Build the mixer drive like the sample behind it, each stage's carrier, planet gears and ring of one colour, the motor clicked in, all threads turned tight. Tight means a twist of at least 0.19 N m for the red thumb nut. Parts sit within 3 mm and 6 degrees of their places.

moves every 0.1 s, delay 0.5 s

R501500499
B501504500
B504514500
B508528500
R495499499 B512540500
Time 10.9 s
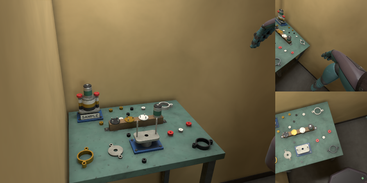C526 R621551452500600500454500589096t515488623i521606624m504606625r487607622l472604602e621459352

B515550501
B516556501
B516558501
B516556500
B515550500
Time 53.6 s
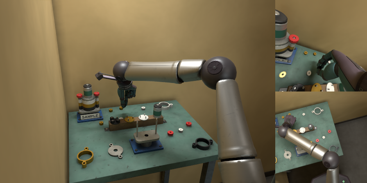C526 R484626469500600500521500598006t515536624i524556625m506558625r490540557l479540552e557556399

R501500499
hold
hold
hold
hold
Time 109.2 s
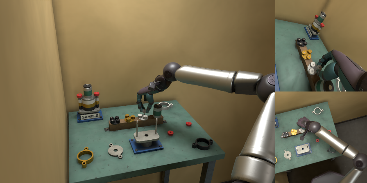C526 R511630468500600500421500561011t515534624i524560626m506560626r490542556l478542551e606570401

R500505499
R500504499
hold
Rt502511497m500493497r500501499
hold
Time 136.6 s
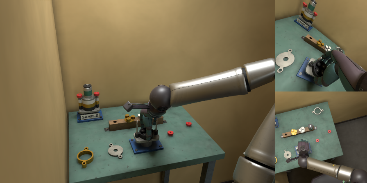C526 R511631427500600500479500598064t515508625i521587625m504587626r488583622l472585609e598545377

R497463506
R491472518500501500500
R482486535500502500500e479504523
R473496552500503500500e468511540
R468509563500504500500e462520552
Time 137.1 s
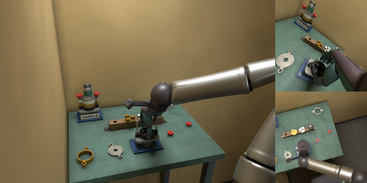C526 R511626427499600500479500598062t515508625i521586625m504585625r488586622l473588609e601545375

R466523567500504500500e459528558
R470531559e463530552
R478530543501502500500e471526538
R487522525501502500500
hold
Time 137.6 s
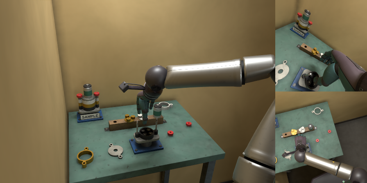C526 R504617440499600500482500598061t515509625i521585625m504585625r488586622l473588609e592548385

R499504504
hold
hold
hold
hold
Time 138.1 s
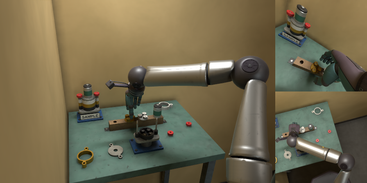C526 R494628459500600499486501599061t515509625i521585625m504585625r488586622l473588609e581558400

hold
R500507499t500504500i500495500m500495500r500495500l500496500
R500515500
R500521500t500504500l500496500
R500521500m500499500
R501515499t501508500i500496500m500498500l500499500
Rt500502500i500498500m500499500
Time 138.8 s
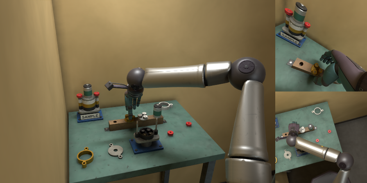C526 R493628460500600500486500599061t515509625i521585625m504585625r488586622l473588609e581558400

Rt501508499i500495500m500497500
Rt500497500i500502500m500501500
Rm500501500
Rm500501500
Rt500505500i500495500m500490500r500489500l500489500
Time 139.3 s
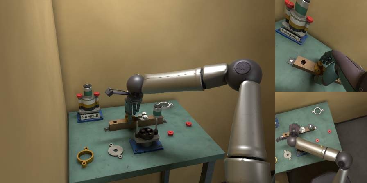C526 R493636460500600500486500599048t515516625i521579625m504580625r488581622l473583610e580559402

Rt500505500i500491500
Rt500505500i500495500m500495500r500495500
Rt500499500i500495500m500501500r500497500
Rt500505499i500499499m500499499r500496500l500497500
Rt500511498i500496499m500496499
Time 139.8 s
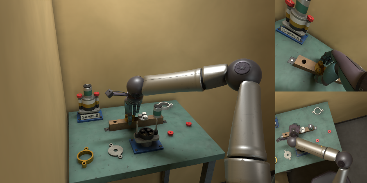C526 R493636460500600500486500599050t515514625i521580625m504580625r488581622l473582610e580559402

Rt501516497i500494499m500495499
Rt501511498i500494499r500498499
R500494499t501511498i500493499m501495499r500497499
R500486499e502499499
R503470495i499493499r500499500e506492492
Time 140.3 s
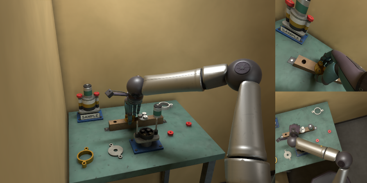C526 R493636460500600500486500599040t515518624i521573625m504573625r488570622l473571610e580559402

R507451488t500512498m500494499r500499500e510483482
R515447472i499492499e517474468
R525457452t501514497m500494498r500499500e525468455
R534478436500501500500t501515497i500491498m500494498r500498500e531467445
R539496427500502499500e532470440
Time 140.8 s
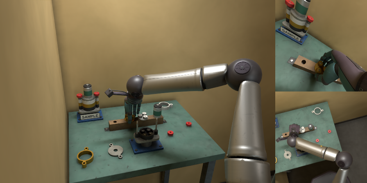C526 R493634460500600500486500599038t516520624i522573625m504573626r488567621l472569610e580559401

R535510433r500499500
R527519449r500501500
R517518468
R509512484
hold
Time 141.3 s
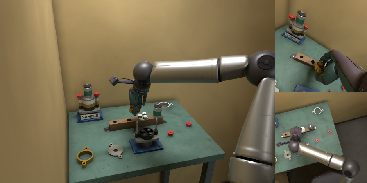C526 R502618444499600500487499599038t516520624i521573625m504573626r488565621l472569610e592546383

hold
hold
hold
hold
hold
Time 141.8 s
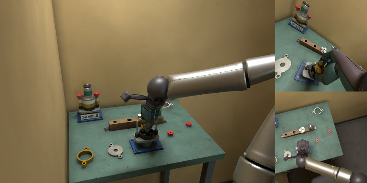C526 R511624427500600500488500599038t516520624i521573625m504573626r488566621l472569610e596542372

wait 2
R501500499
R500503499500499501500
R500504499
R500504500
hold
R501502499
R501502499
R501502499
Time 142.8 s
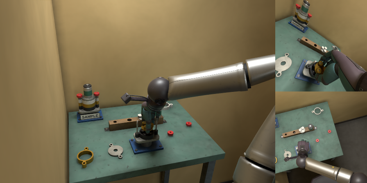C526 R511625427500600500487500599038t516520624i521573625m504573626r488566621l472569610e597542373

R501502499
R501502499
R501502499
R500502500
R500503499
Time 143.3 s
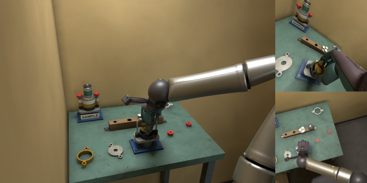C526 R511626427499600500487500599038t516520624i521573625m504573626r488566621l472569610e596543373

R501499499
hold
hold
hold
hold
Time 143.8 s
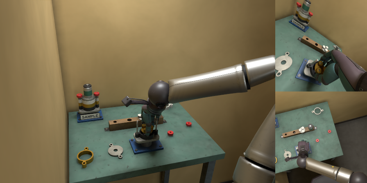C526 R511627427499600500487500599037t516520624i521573625m503572625r488566621l472569610e596542373

hold
R500499500t500513498i499493499
Rt500506499i499497499m500497499
Rt500499500i500501500m500501500
Rt500498500i500503500m500503500r500503500l500503500
Rt500496500i501504500m500505500r500505500l500505500
Rt500495500i500506500m500507500r500513500l500512500
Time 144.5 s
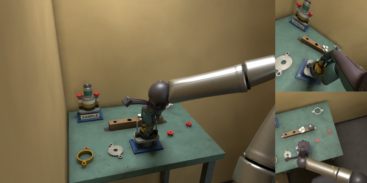C526 R512627427499600500487500599038t516520624i521573625m503572625r488566621l472569610e596542373

R501500499t500496500i500504500r500512500
Rl500508500
R501495499t500493500i500507500m501507500r500510500l500509500
R500487499500500499500
R497481498500498499500
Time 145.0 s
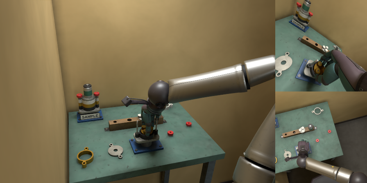C526 R511627427499600500487500599045t515517624i521576625m503576625r488570621l472573610e596542373

R492479496500495500500
R479483491500486500500l500501499
R459489484500473500500e501512525
R441495478500461500500l500502499e494520541
R429498475500454500500l500502499e487526553
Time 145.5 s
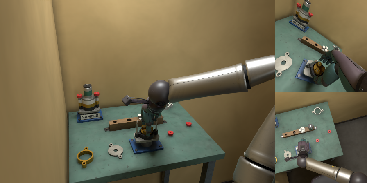C526 R511625427500600500487500599062t515508624i521585625m504585625r488586622l472588609e596542372

R425504473500451500500e478532559
R423512471500450501500e468539564
R423525471500451501500l499503499e459548566
R425540472500452501500e450557565
R435544475500458501500l499503499e450556554
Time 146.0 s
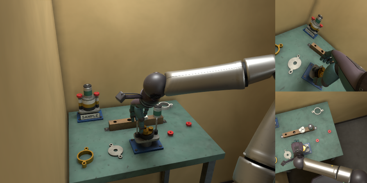C526 R497619422501600500455500589064t515507624i521586625m504586625r488587622l473586610e595547383

R453538481500469501500e460546538
R472524488500481501500
R488512494l499503499
hold
R500501499
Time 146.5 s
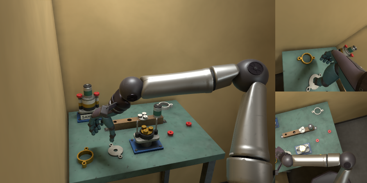C526 R465628410501600500408501539064t515507624i521586625m504586625r488587622l473585610e577567409

Rl499505499
hold
Rl500503499
Rl500503499
hold
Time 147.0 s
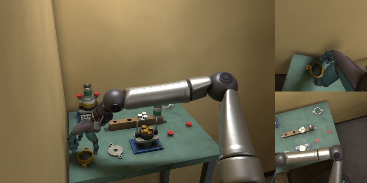C526 R455636405500600500401500517064t515507624i521586625m504586625r488587622l473584611e570574414

Rl499503499
hold
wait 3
R501499500
hold
hold
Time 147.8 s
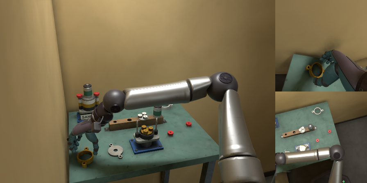C526 R455637405500600500402500517064t515507624i521586625m504586625r488587622l473586610e570574414

R501505500
R502511500501499500500
R502516500
R501516500
R501511499500500500500
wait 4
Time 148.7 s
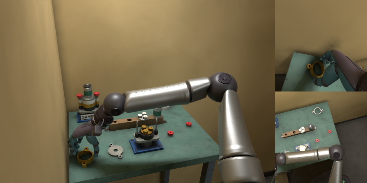C526 R455641406500600500401500516064t515507624i521586625m504586625r488587622l473586610e570575414

Rt500511500i500494500m500490500r500489500l499493499
hold
Rt500505500i500494500m500495500r500495500
Rt499500500i500499500r500497500l500498499
Rt500507499i499496500m500498499
Rt501515498i499494500m500496499
Rt501519498i499492500m500495499
